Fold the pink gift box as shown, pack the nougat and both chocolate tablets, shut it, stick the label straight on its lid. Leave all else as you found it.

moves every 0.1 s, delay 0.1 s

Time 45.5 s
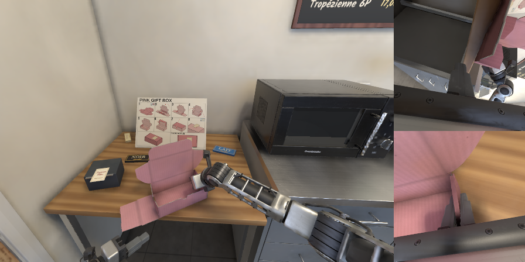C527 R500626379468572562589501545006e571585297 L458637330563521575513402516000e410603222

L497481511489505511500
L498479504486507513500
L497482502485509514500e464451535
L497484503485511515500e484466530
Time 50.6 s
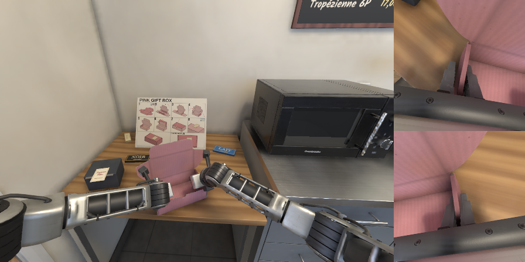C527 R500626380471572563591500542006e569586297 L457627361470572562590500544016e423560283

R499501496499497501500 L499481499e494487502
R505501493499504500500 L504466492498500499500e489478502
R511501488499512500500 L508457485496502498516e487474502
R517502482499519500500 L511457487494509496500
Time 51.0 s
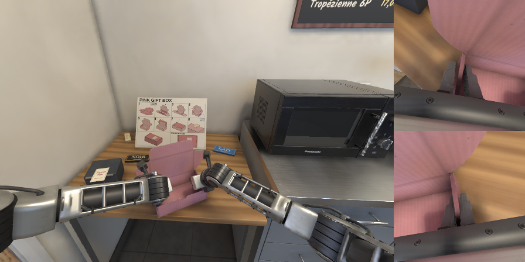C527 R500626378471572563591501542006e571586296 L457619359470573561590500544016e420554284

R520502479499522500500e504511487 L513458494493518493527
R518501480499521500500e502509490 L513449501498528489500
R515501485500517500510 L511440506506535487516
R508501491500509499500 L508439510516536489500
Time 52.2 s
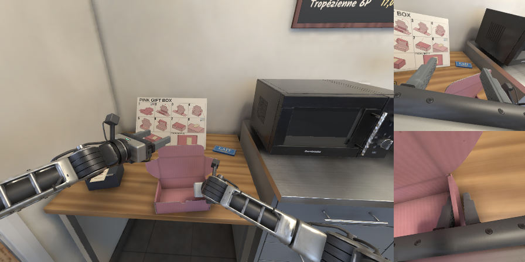C527 R510625369496572569600501506016e572591290 L468564367552510585585501447080e394561264

R501460486496500499506 L485521485508478499500e534573465
R510467481492491496500 L480523481501471500500e538560467
R521481480489480491506 L476523478495467500500
R526489481487474488500 L474523475489467499500
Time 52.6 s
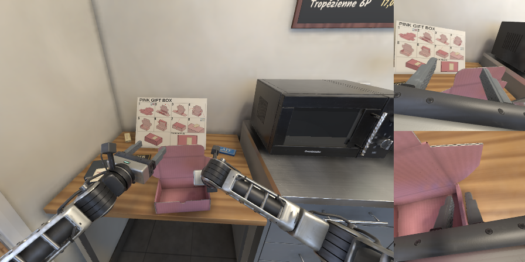C527 R511611365495576565599498510022e574587294 L462572360526498597596506474080e407591251

R527490482486473487510 L473522473484469498500
R525492485485473487500 L469523469479472497500
R524495490485473487513 L467525465474475495500
R522498496485473487500 L463529459470480492500
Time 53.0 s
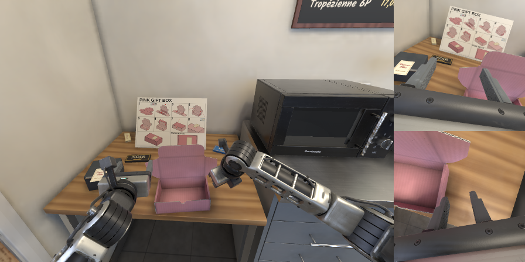C527 R522607357489589544586486550038e587578295 L450581348482520596598504518080e419601245

R520500501485474486513 L459532454469484489500e498501493
R518501503486474486500 L457534451470488487500e489501485
R518501505486474486514 L458535450473492486500e484502477
R519501509486473486500 L464531456479496488500
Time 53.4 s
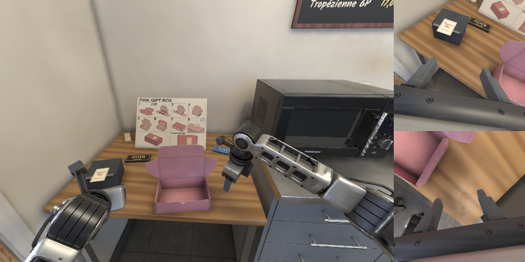C527 R531607357495598520556486582064e587570300 L433594330467561572592503539080e418602241

R518501514486474487504 L472524466485498491500
R514501526490480491500 L484515480492498495500
R509502539494488496500 L495506492497499498500
R506502542497494499500
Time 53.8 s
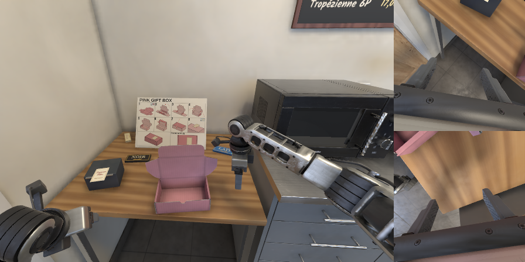C527 R539607364509600501521497598082e579563308 L420604315474579556591500542080e413603231

R503502538499497501500
R501501527501499502500
R500501513
hold
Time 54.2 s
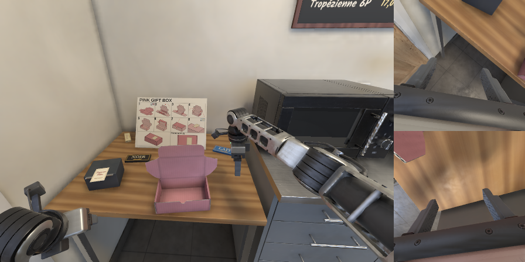C527 R540607379509600498515501599082e564556314 L420604315475580555591500542080e413603230

hold
hold
B503500504
B514500517
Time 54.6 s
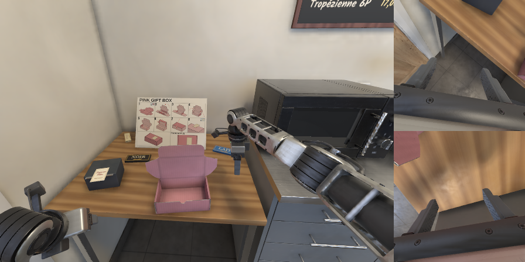C527 R540608380508600499515500599082e563556314 L420604315475580555591500542080e413603230

B530501533
R497502502 L498502501 B544502548
R497502502 B552503559
B556503564
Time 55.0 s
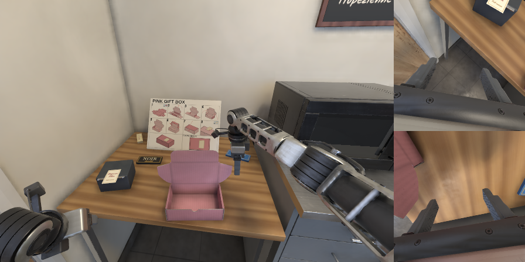C527 R540608380508600499515500599082e563556314 L420604314474580555591500542080e412603230

R499499500 L499500500 B555503563
B549503556
B539502544
B525501528
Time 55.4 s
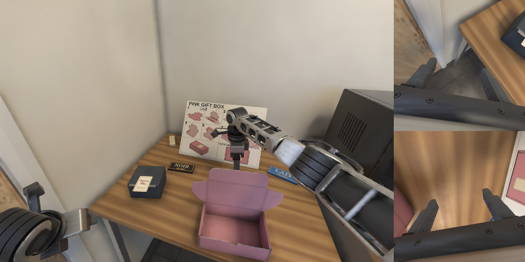C527 R540608380508600499515500599082e562555313 L420604314475580555591500542080e412603229

R502499499 L501499499 B510500511
R503499498 L502499499 B504500494
B508500479
B516499466
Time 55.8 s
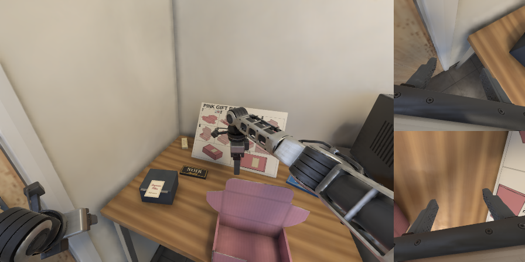C527 R540607380509600499515500599082e563556314 L420604315475580555591500542080e413603231

R501502502 L500501503 B524499455
R502501500 L501500502 B530499445
B534498436
B537497430
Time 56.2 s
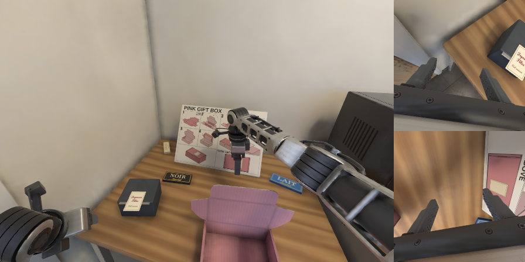C527 R541607380509600499515500599082e564556314 L420604315475580555591500542080e413603231

L501500500 B538497428
R501500500 L501500500 B538498428
B536498430
B534498435
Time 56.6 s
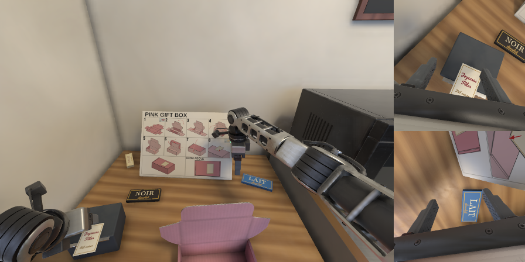C527 R541608380508600499515500599082e564556314 L421604315474580555591500542080e413603231

B530498443
B524499453
R499500500 B518499465
B511500478
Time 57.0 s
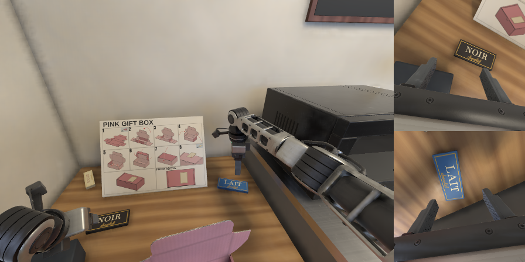C527 R541608380508600499515500599082e564556313 L421604315474580555591500542080e413603230

R499499500 L499500499 B504500491
R498499499 L498500498
hold
L500500500
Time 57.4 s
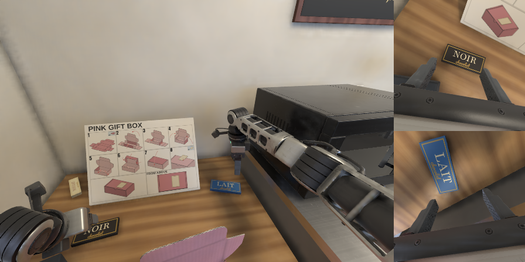C527 R540608380508600499515500599082e563556314 L420604315474580555591500542080e413603230

hold
hold
R498501499 L488500508
R496503498 L476500517
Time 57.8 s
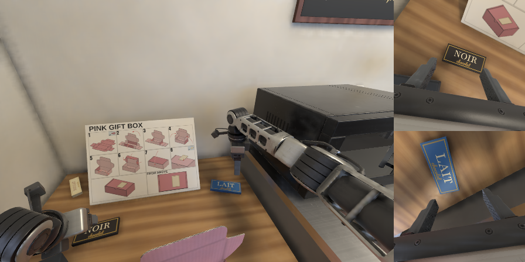C527 R540608380508600499515500599082e563556314 L420604315475580555591500542080e413603230

R494505496500501501500 L465500524500499500500
R493506495 L459499528
R493506496500501501500 L456499530500499500500
R493506496 L455500531
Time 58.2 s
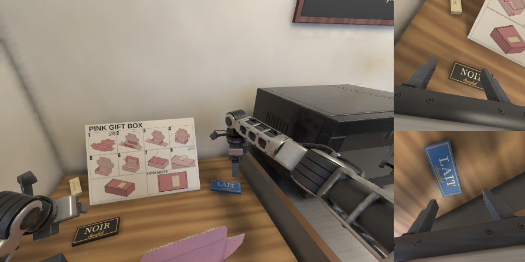C527 R538610378508600499516500599082e564558313 L406604324474580554590500543080e408599235

R493507495500500501500 L457501534
R493506495500500502500 L461503537
R493506496500501502500 L466506541500499500500
R493506496 L472508544
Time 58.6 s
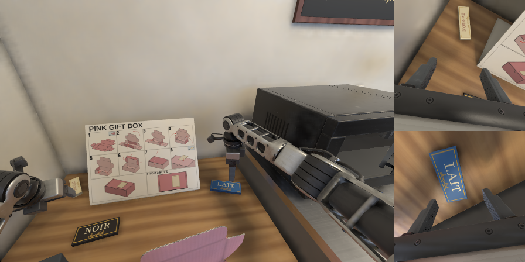C527 R535612376506600499516500599082e564560312 L387605339474580554590500544080e404592245

R492507496500501501500 L479511547
R492506496 L484513548
R494505496 L488512542
R496504497500500501500 L492508532
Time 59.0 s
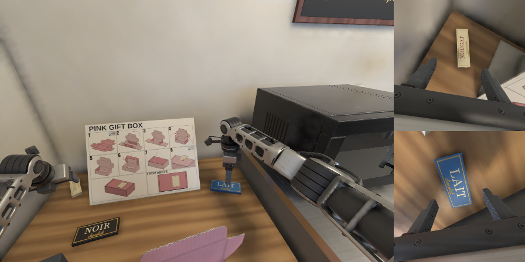C527 R531615375504600499518500598082e564562312 L377610359474580553590499545080e407582261

L496504518
hold
hold
hold
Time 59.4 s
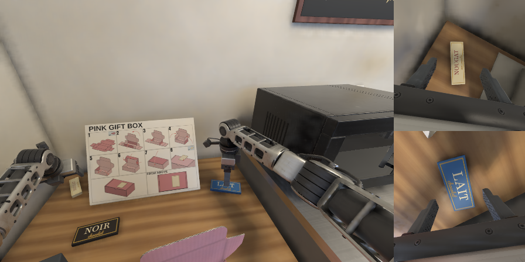C527 R530616374503600499518500598082e564563311 L374612368474580554590500545080e410575270

R500500500
hold
R499503500 L500504500
R500508499 L500509500
R500513499500499500500 L500515500
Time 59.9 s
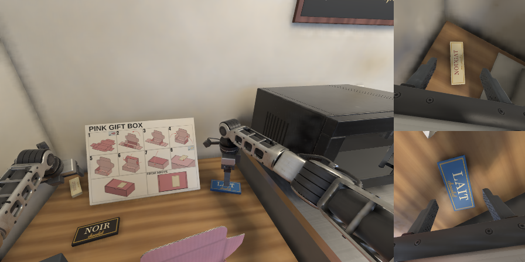C527 R530616374503600499518500598082e564563311 L375612368473580554590500545080e410575270

R500516499500498500500 L500520499500501500500
R499519499500498500497 L500523499500501500497
R500520499 L500523500
R500518500500500500497 L500520500500500500497
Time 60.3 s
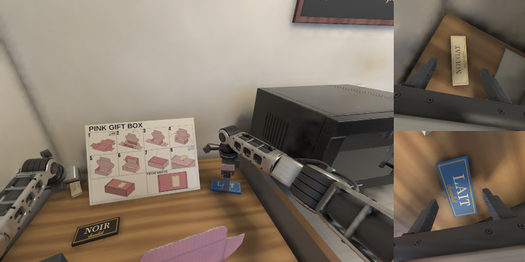C527 R530623373503600499516500599079e563566311 L374621368474580554590500544077e411576269

R500515500 L500516500
R500509500501500500497 L500511500500500500497
R500504500 L500505500
R500500500500500500497 L500501500500500500497
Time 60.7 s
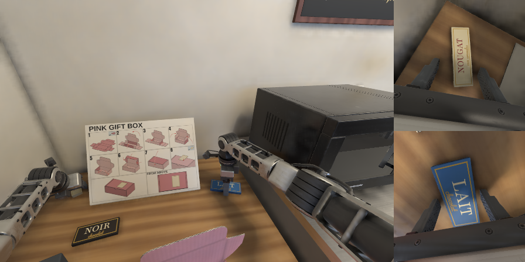C527 R530630373503600499516500599073e562568310 L375628368474580554590500544071e413576270

hold
R500500500500500500497 L500499500500500500497
R500500500
R500500500500500500497 L500500499500500500497
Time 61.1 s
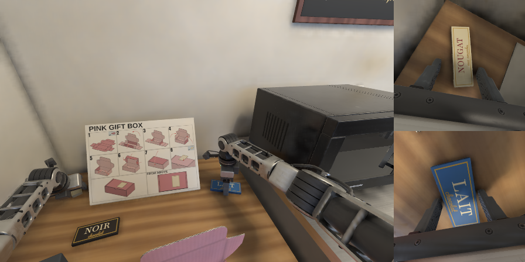C527 R530630373503600499516500599067e562568310 L375628368474580554590500544065e413576270

hold
R500500501500500500497 L500500500500500500497
hold
R500500500500500500497 L500500500500500500497
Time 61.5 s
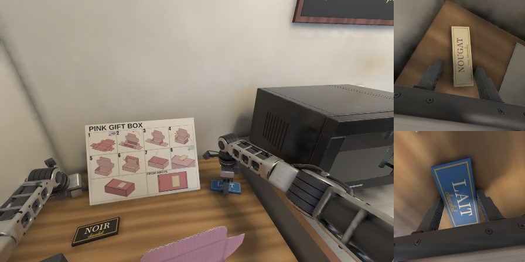C527 R530630373503600499516500599061e561568310 L374628367474580554590500544059e412577270

hold
R500500500500500500497 L500500500500500500497
hold
R500500500500500500497 L500500500500500500497
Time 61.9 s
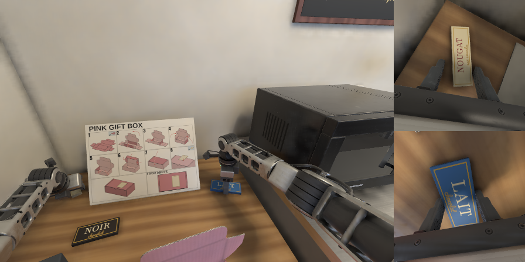C527 R530630373503600499516500599056e561568310 L375628367474580554590500544053e412577270

hold
L500500500500500500497
hold
L500501500500500500497
